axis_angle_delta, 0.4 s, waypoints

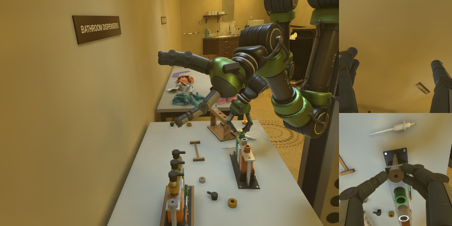R 264 -57 148, -2 -1 -100, -100 8 2, 23, tips 0 -21 143, 12 18 145, -12 19 146. L 512 495 521, 96 28 -8, -25 64 -73, 126, tips 0 75 145, 12 -74 147, -12 -74 147. Base. Camera 467 962 653, 11 -92 -37, -99 -9 -7

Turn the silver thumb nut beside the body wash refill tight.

right position: 0.1 0.1 0.1; rotation: 0.02 -0.03 1.00 36.4; gripper: 0.0; thumb: 0.0 2.0 -0.8; index: 0.0 -1.7 -0.6; middle: 0.0 -1.8 -0.6
left position: 0.0 0.0 0.0; rotation: 0.77 0.63 0.11 0.1
base: 0.0 0.0 0.0
